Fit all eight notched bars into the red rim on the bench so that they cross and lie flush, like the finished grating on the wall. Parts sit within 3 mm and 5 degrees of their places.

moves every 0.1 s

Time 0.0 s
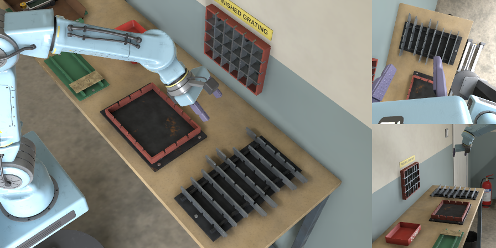C552 R515705418557578473460498408072e410644414

hold
B500496500
B500487500
B500475500
B500463500
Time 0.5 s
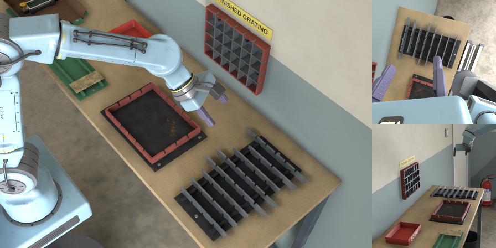C552 R520705413557578473460498408072e413644410

B500453500
B500445500
B500440500
B500439500
B500440500
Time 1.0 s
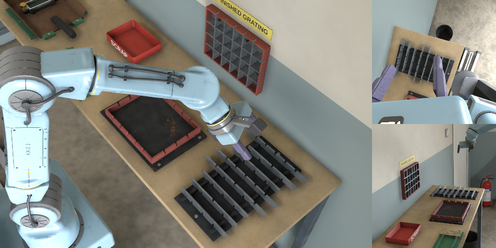C552 R537705391557578473460498408072e432644387

B500443501
B500449501
B500458500
B500470500
B500481500
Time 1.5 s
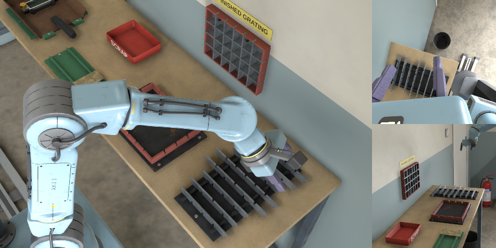C552 R554705372557578474460498408072e448644368

hold
hold
hold
hold
hold
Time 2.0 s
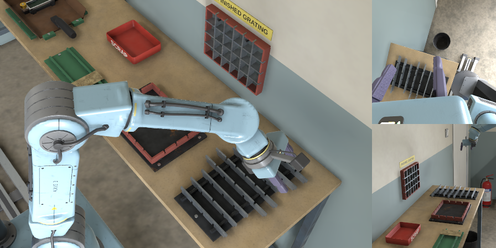C552 R555705371557578474460498408072e449644367

hold
R499505506500501500460
R498511513500501500460
R496519522500504501460
R495525528501507501460
